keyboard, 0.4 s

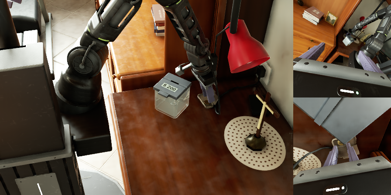R 220 973 1059, 25 96 7, -37 3 93, 29. L -498 664 1248, 92 37 -11, 4 -36 -93, 110. Camera 1008, -1 68 74, 100 2 0

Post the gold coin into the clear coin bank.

R> a1 f9 s1 i3 l4
